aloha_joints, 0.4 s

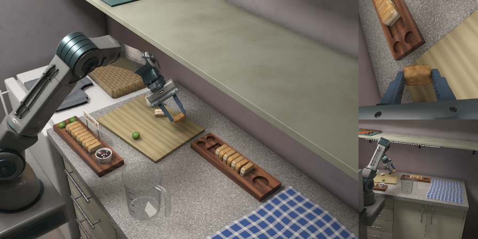R joints 17 39 35 95 -69 63 -13, 654 -47 99, 27 -53 -80, -83 30 -48, 43. Torso joints 538. Base. Camera -56 -1026 979, 48 65 -60, 81 -59 0
[0.297, 0.679, 0.616, 1.664, -1.202, 1.096, -0.229, 0.39, 0.538, 0.000, 0.000, 0.000]

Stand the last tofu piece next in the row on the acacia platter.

[0.274, 0.827, 0.493, 1.472, -1.334, 1.261, -0.606, 0.39, 0.538, 0.000, 0.000, 0.000]
